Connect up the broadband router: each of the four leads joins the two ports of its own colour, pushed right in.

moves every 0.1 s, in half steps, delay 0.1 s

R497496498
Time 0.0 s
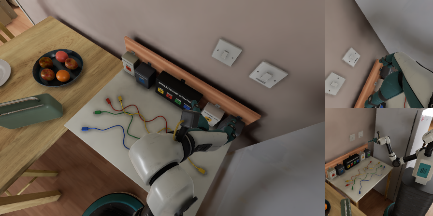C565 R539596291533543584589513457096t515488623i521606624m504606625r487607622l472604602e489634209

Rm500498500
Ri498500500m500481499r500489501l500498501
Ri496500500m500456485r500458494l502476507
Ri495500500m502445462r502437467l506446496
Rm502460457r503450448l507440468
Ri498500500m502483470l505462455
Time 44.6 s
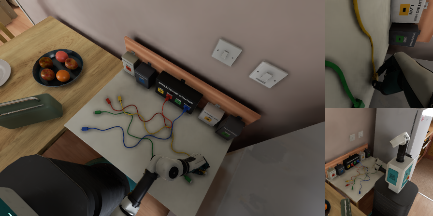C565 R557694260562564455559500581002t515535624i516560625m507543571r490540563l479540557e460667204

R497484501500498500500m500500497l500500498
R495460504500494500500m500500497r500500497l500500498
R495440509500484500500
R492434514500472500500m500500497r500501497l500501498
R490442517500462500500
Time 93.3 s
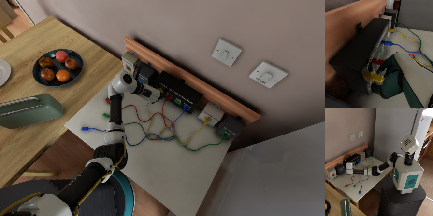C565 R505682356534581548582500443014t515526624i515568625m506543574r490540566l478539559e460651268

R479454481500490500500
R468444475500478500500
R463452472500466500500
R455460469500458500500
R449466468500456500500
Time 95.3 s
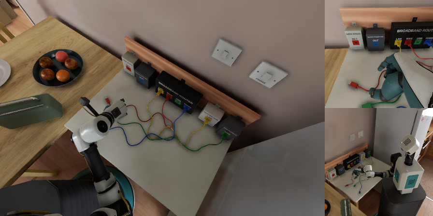C565 R449673329463581545577500563032t515514624i515579625m506544574r490540566l478539559e467664219

R453530485500454500500
R460532489500456500500
R468532491499458502500
R477530496499462502500
R483526497500466500500
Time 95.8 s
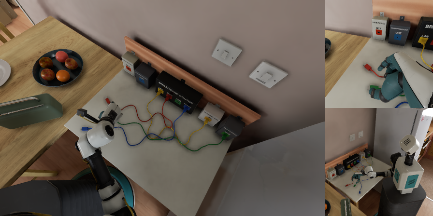C565 R440680326450581531553500585032t515514624i515579625m506544574r490540566l478539559e472661215

R489522498502476501500
R494520499502482501500
hold
hold
R497498501
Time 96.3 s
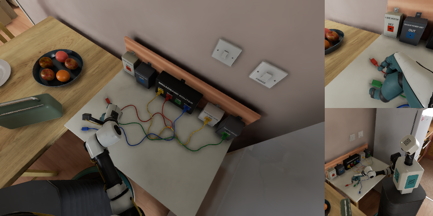C565 R439685326445581523538500592032t515514624i515579625m506544574r490540566l478539559e480657215

hold
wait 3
R496500502
hold
R496500502
hold
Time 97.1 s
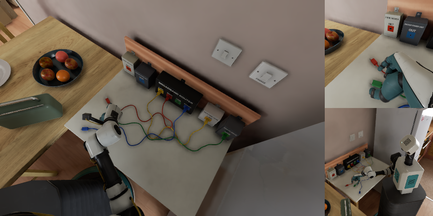C565 R439685326445581523539500592032t515514624i515579625m506544574r490540566l478539559e479658215

hold
R498510499498500499500t500506500i500495500
R498524499
R498532499i500495500
R499532502t500504500i500495500
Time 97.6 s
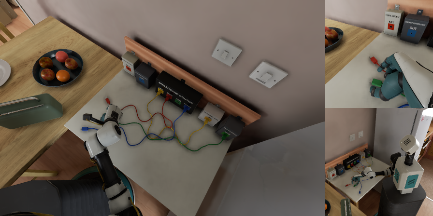C565 R439689326446581523539500592024t515520624i515574625m506544574r490540566l478539559e477659215

R497524501i500495500
R498518499t500503500i500495500
Rt500503500i500495500
Rt500503500i500495500
Rt500503500i500495500
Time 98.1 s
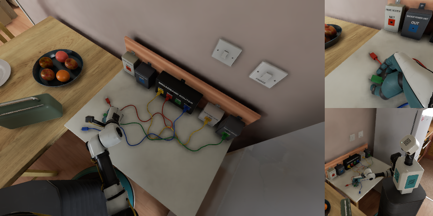C565 R439693326446581523539500592017t516524624i516567625m506544574r490540566l478539559e475660214

Rt500503500i500495500
Rt499503500i500495500
R497498501t499504500i500495500
Rt499498500i500495500
Ri501495500
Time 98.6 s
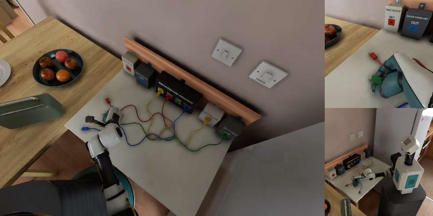C565 R439693326446581523539500592009t515527624i516559626m506544574r490540566l478539559e475660214

Ri501494500
Ri501494500
Ri501494499
Rt500505500
Rt500508499i500496498m500500497r500500497l501500498
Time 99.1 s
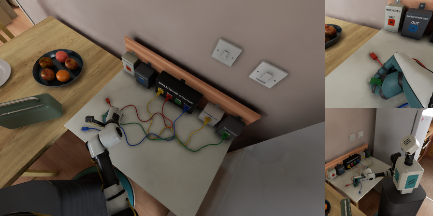C565 R439693326446581523539500592009t515524624i517553626m506544574r490540566l478539559e475660214

hold
R500488500500502500500t501508498i501494497m500500497r500500497l501500497
R505466499500506500500t500506499i501495498m500500497r500500497
R511452497500514500500t500505499m500500497l500500498
R516454496501526498500m500500497r500501498l500501498
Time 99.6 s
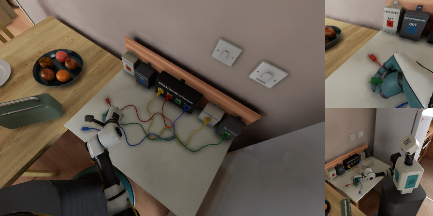C565 R440689326447581525542500591007t515527624i517554625m506544569r490540561l479539556e477659214

R517462494500538500500m500500497r500501498
R520466493500542500500t501506499i501494498l500501499
R526466492500542500500t501507499i501493498m500501498r500501498l500501498
R532470493501542498500t501509498i501492497m500501498r500501498
R536472493501544498500t501510498i502490497m500501498r500501498l500501498
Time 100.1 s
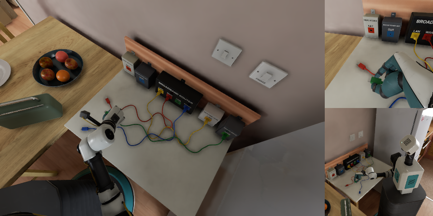C565 R446681325457581540569500573007t515527624i516554625m506545565r490542558l478541553e471661211

R541474494500542500500t501511497i502489496m500500498r500501498
R543474493500542500500t501512497i502488495m500500498
R548476493500542500500t501510498i501490496r499501499l500500499
R552478493498542499500t501509498i501492497
R557480494498542499500t501510497i502491496
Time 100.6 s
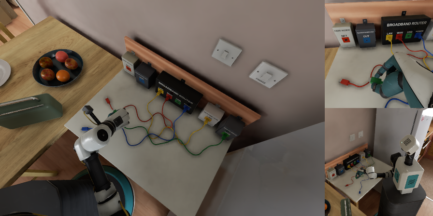C565 R458675323474581553590500544007t515527624i516553625m506545563r490543556l478542551e469662213

R562482497499542497500t501509498i501492497
R567486497501542498500t501507498i501493497
R570488499500542500500t501505499i501495499m500500501
R573490498500542500500r500500501l501500501
R578494501498544499500m500499502
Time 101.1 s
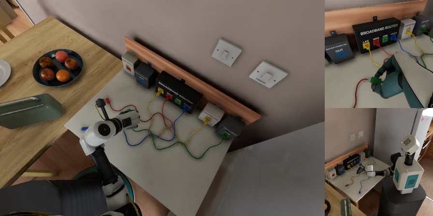C565 R474673323491581558599500515007t515527624i517554626m506545563r489543556l478542551e476660218

R584496502498544499500t500505499l501499502
R587500506498542499500i500494498r500499501
R590504508501542498500i500495498
R594510513500542500500m500500501
R598512515500542500500
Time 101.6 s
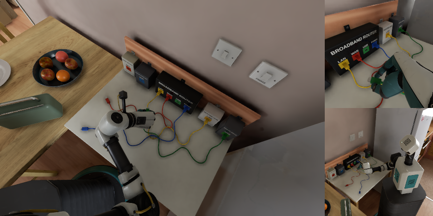C565 R498674324514581557597500476007t515527624i516554626m506544565r490542558l479541553e491649228

R601516521498542499500t501506499
R600524528498540499500t501507498i501493497m500500499
R589526533498536499500t501509498i502492497m500501498r500501499l500501499
R577524535500532500500t501510498i502491497r500501498
R557520533501522498500t501511497i502490496m500501498l500501498
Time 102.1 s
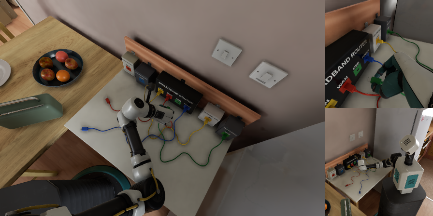C565 R520679330529581550586500450007t515527624i517554625m506545564r490542558l478541552e493646238

R537516528501512498500t501512497i502488495
R519510518i501488495
R508502509t501510498i501490497
R501498503500500500500t501506499i500494498
Rt501504499i501495498m500499501l501500501
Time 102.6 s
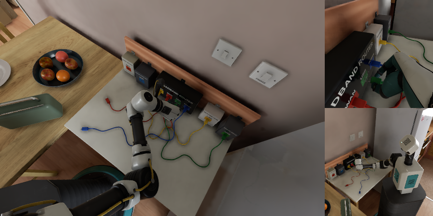C565 R527682335534581548582500443007t515528624i517554626m506545563r490543556l478542551e488648246

Rm500499502r500500501
Rt500505499l501499502
Rr500499502
hold
R499494497
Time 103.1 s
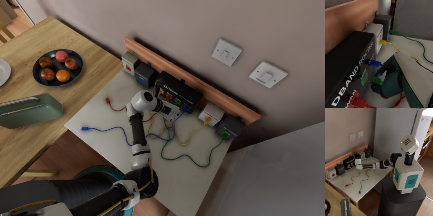C565 R527682335534581548582500443007t515527624i517554625m506544565r490542558l479541553e488648247

hold
hold
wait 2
R498496503496504502500
R500496507495508504500
R503496511
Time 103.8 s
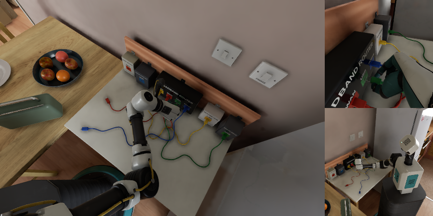C565 R528682335534582546581500442007t515527624i517554625m506544565r490542559l479541553e487648249

R506498510499504502500
R506496510
R504496509
R504496509
R503496511t502506499m500500501
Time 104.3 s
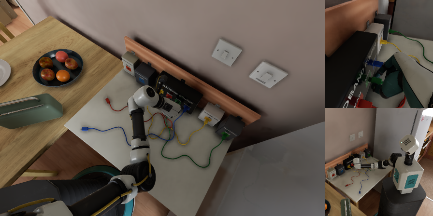C565 R529682338534583544580500439007t514527624i517554625m506544565r490542559l479541553e485648252

R504496509t503507498i501493498r500500499
R497496498t504508498i501492497m500500499l500501499
Rr500501498
R498498496m500501498l500501498
Rr500501498
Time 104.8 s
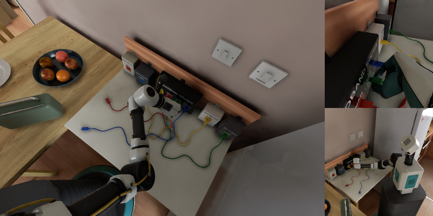C565 R529682338534583545580500439006t515528624i516554625m506545565r490542557l478542552e485648252

hold
hold
R496496502i501493498
R494498506t502513497i502488496m500499500r500500501l500500501
R497498510t502516496i503485494
R498500515t503518494i504480491m500500499
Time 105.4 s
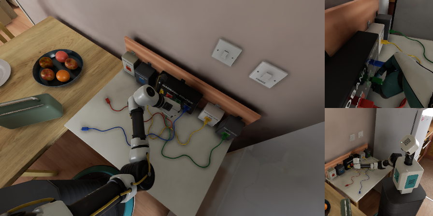C565 R529682339534583544579500439006t515529624i516555626m506545564r490543556l478542551e484648253

R501498519t503521493i504476489r500500499
R502498524t505524491i505473486l501500499
R503498527t506526490i507469483
R503500527t506528488i507466480
R503500527t507529487i508464478
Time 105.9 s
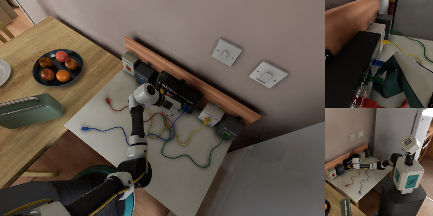C565 R529682340534583544579500439004t513532623i516556626m506545563r490543556l478542551e482648256

Rt506530487i508464479
R500498512
R499498497
R499498497
R498498499
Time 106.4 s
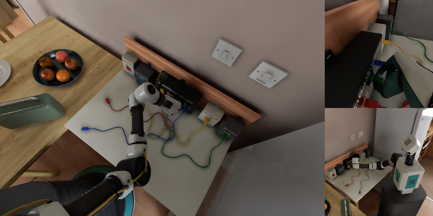C565 R529682340534583544579500439004t514532623i516556626m506545563r490543556l479542551e483648255

hold
R498498503
hold
Rt502516495i504481492
R497498501t500501500i500500501
R497496501t500498500i499502500
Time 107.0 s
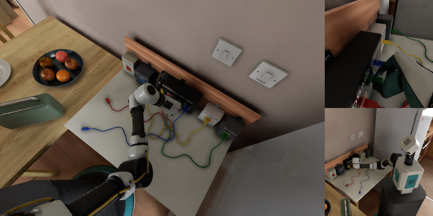C565 R529682340534583544579500439004t514531623i517556626m506545563r490543556l479542551e483648255

Rt500496500i499503499
Rt500492500i498513499m500500502r500499502l500499501
Rt501493500i499512498m500498506r500497503l501497503
Rt501498501i499507499m500499504r500498506l500498505
Rt501502501m500499506r500499504
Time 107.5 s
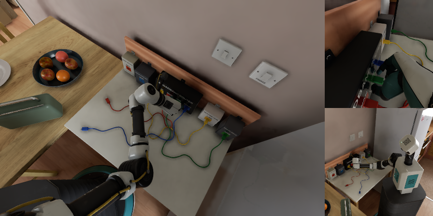C565 R529682341534583545580500439018t514523623i515569625m507544567r490540559l479539554e483648255

Ri500498501m500500505l500500502
Rm500500505r500500502l500500503
hold
R492486493500498500500t500489500i500511500m500500502r500500502
R482466487500496500500r500500502l501500502
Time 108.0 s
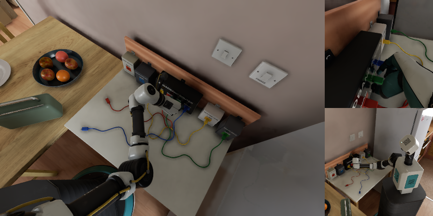C565 R529682340534583545580500440018t515524624i515570626m507544573r490540563l478539558e484648254

R469454482500486500500r500500502
R459456479500474500500t500496500r500500502
R451462476500462500500
R447468476500458500500
R441472475500456500500
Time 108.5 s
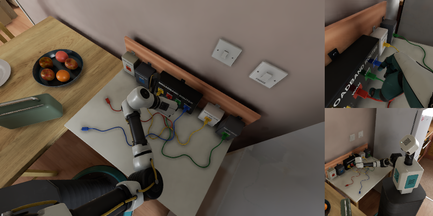C565 R519673336523583551591500459032t515514624i515579626m507543574r490540566l479539560e495643243

R433476475500458500500
R424478475500456500500
R420480474500456500500
R417484472500456500500
R414486473500458500500
